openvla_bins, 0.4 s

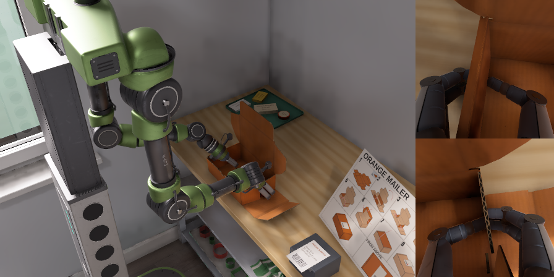R 225 202 1842, 51 51 70, 51 48 -71, 0, tips 0 -3 122, 12 10 130, -12 11 131. L 102 91 2002, 50 35 79, 58 54 -61, 10, tips 0 12 129, 12 -15 131, -12 -15 131. Base. Camera 1296, -6 -80 -60

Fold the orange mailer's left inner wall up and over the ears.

128 128 128 128 128 128 0 128 128 128 128 128 128 128 128 128 128 127 128 130 124 128 26 128 129 128 128 121 131 128 121 131 128 128 128
